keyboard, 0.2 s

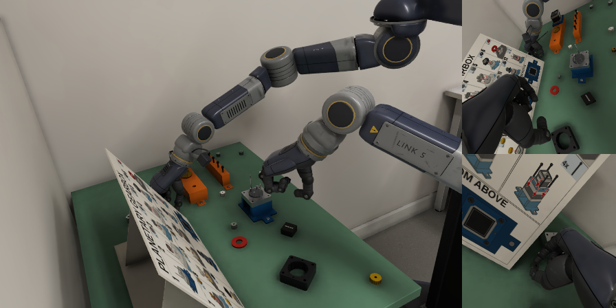R -214 588 803, 0 100 0, -90 0 -43, 2, tips 15 34 124, 16 57 126, 7 44 68, -10 41 61, -21 40 55. L 74 436 615, 0 100 0, 87 0 -49, 17, tips 17 -24 106, 17 -70 107, 6 -43 75, -10 -40 66, -21 -39 59. Base. Camera 607, -4 47 88, 100 9 0

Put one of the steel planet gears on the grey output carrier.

R> d7 r11 w4 q2 x1 middle 0 0 -1 little 0 0 -1
